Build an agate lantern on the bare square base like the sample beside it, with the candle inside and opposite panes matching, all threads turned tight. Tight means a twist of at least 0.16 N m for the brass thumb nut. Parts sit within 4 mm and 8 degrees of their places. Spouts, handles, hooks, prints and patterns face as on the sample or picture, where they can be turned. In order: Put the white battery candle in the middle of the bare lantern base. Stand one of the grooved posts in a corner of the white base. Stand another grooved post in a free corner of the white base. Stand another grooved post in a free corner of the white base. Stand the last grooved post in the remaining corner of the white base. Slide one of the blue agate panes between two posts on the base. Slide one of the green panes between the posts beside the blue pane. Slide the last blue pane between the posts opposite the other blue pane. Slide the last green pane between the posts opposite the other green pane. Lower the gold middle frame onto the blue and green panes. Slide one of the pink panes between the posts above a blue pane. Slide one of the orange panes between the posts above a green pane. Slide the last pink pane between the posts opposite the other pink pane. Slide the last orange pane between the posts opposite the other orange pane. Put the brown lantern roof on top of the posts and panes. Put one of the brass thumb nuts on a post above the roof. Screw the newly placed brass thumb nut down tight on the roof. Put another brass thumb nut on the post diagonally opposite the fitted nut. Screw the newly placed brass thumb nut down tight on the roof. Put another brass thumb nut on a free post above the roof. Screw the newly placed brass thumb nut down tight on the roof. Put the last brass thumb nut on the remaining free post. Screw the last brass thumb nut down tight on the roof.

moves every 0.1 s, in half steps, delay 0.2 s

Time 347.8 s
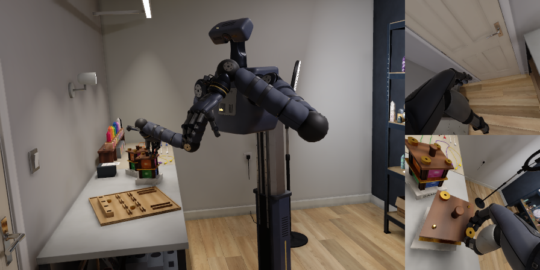C509 R417610794500600503549498587018t516530624i524563625m506563625r490543555l478541551e476587741 L497546540500600500584500555096t515512623i521394624m504394625r487393622l472396602e582543535

hold
R500500500500496498500t500506498i500497499m500497499
R500500500500494498500t500501500i500499500m500499500
R500498500498494500500t500499500i500501500m500501500
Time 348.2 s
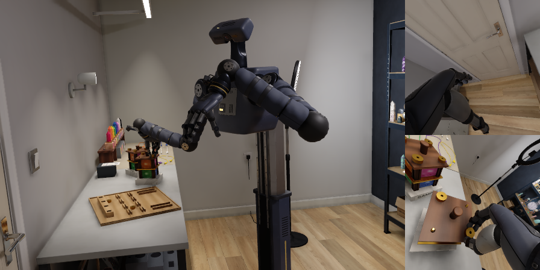C509 R417610794501600502550498587018t516530624i524563625m506563625r490543555l478541551e475586741 L497545540500600500584500555096t515512623i521394624m504394625r487393622l472396602e582543535

R500498500498494500500t500498500i500503500m500503500
R500500500500492500500t500497500i500504500m500504500
R500500500500490500500t500497500m500504500
R502500498500478500500i500503500m500502500r500499501l500499501e527504511
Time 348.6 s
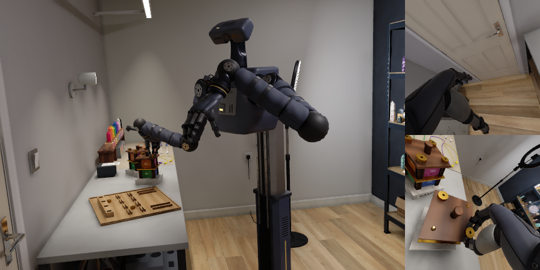C509 R417610794501600501546498589022t516528624i524565625m506565625r490543555l478541551e477587741 L497546540500600500584500555096t515512623i521394624m504394625r487393622l472396602e582543535

R502500498500460502500t500498500m500501500r500499502
R502498500500432502500m500501500r500499505l500499504
R502494500500408500500i500501500r500497505l501499504
R504490501500398500500r500498506l501499506e602492541
